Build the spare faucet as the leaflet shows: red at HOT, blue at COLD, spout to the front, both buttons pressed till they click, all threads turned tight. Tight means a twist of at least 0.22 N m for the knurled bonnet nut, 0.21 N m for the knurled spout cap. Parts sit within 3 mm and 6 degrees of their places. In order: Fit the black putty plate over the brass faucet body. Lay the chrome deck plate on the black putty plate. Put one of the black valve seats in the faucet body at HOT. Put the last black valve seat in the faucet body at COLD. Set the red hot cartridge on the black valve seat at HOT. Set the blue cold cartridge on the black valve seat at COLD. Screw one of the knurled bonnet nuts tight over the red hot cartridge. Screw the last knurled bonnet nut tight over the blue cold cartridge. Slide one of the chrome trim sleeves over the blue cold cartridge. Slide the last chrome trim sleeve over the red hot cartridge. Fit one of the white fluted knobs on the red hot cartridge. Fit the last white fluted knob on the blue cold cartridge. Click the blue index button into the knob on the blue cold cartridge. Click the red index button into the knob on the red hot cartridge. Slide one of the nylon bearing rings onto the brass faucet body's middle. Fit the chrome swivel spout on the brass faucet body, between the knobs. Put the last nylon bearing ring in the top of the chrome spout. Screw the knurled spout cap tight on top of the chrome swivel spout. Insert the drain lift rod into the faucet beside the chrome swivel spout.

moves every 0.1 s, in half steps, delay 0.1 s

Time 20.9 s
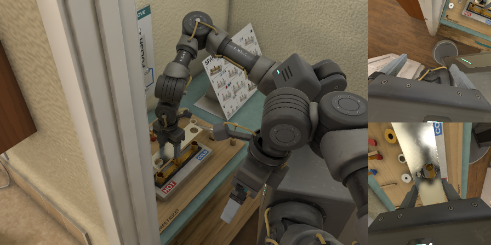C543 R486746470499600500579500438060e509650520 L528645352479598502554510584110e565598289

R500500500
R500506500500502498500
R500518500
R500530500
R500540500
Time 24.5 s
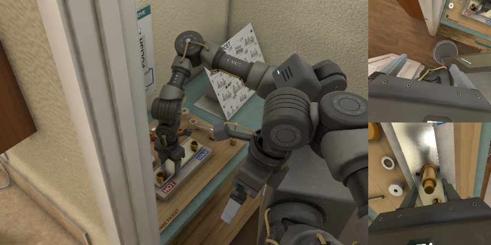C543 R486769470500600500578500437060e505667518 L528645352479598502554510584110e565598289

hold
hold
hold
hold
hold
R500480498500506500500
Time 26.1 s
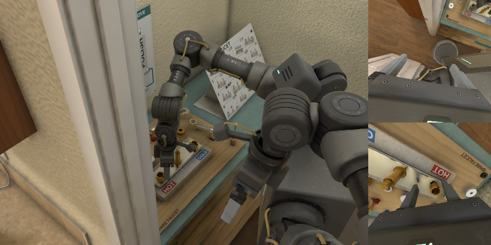C543 R483761459495600494499494400058e503665515 L528646352479598502554510584110e565598289

R493498472490576497495
R493498472488576495500
R493498474488576495497
R493498474488576495500e495508490
R493498474488576495500
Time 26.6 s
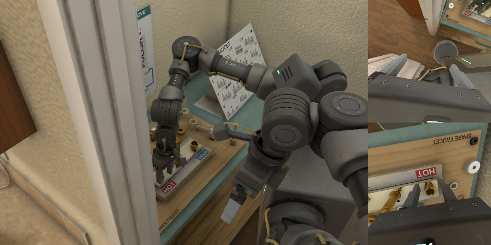C543 R481760452492599489438487423050e501670514 L528646352479598502554510584110e565598289

R493500472488576495500
R493500472488576493495
R492500470486576493500
R492500470486576493497
R494502470486574493500
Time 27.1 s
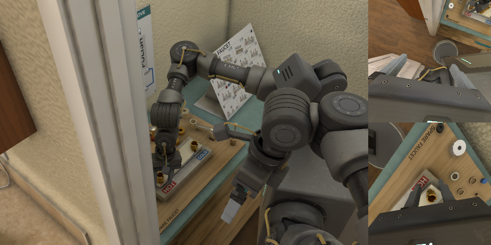C543 R479760445488598486404485478045e500673511 L528646352479598502554510584110e565598289

R492500468484574491500e495514486
R494502466482574491500e493514484
R490502459484574491500
R489506447486564491500
R485510431488552491500
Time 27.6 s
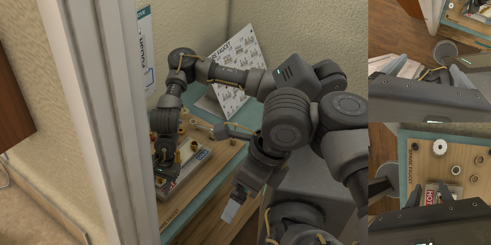C543 R477760436485597482409494542042e498677506 L528645352479598502554510584110e565598289

R480514415492530496500
R477520403
R481528409500502500500
R484534423e486520423
R491536449
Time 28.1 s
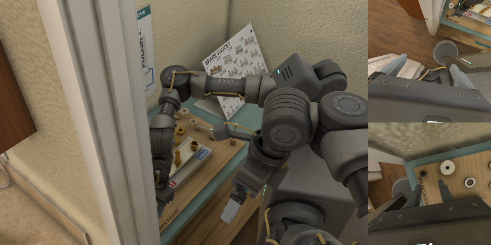C543 R472765416484597480422500563042e492683487 L528646352479598502554510584110e565598289

R493532472
R497520490
hold
hold
R502500500
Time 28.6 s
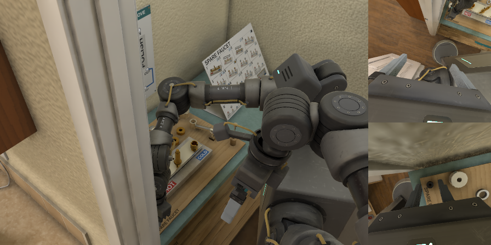C543 R471771408484597480422500563042e491687479 L528645352479598502554510584110e565598289

hold
R502508500
R502518500498500500500
R504526500
R502526500
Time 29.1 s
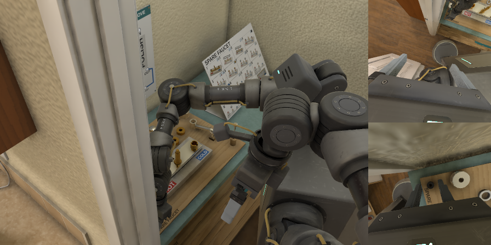C543 R471773408484597480422500563042e491688480 L528646352479598502554510584110e565598289

R502520500
R500510500
hold
hold
R500500500500500500469
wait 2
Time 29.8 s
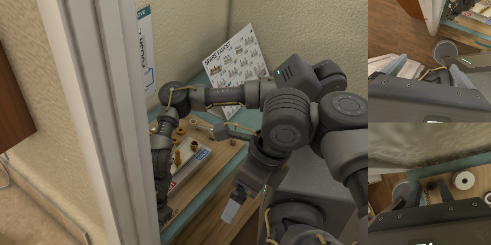C543 R471777408484597479422500563042e492691480 L528646352479598502554510584110e565598289

hold
hold
hold
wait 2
R500482502
R502462506
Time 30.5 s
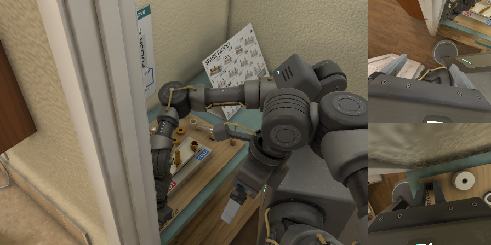C543 R471777408484597479422500563019e492691480 L528646352479598502554510584110e565598289

R503440522
R506434542
R506434570e508444571
R509442589
R511452601
